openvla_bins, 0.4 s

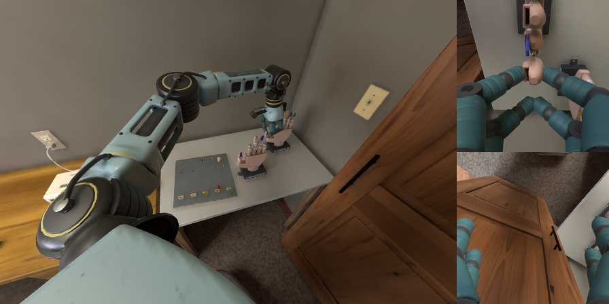R 364 -15 79, 0 70 71, -78 -45 44, 112, tips 19 -66 131, 19 66 131, -19 66 131, -19 -66 131. L 180 -84 639, 14 66 74, -28 -69 67, 12, tips 18 14 130, 19 -14 131, -19 -3 131, -19 6 130. Base. Head 39 46. Camera 651, 0 -70 -72

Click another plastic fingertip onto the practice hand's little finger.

128 128 128 128 128 128 255 128 128 128 128 128 128 128 128 128 128 128 128 128 132 132 126 130 131 0 128 128 128 128 128 128 128 128 128 128 128 128 128 128 128 128 128
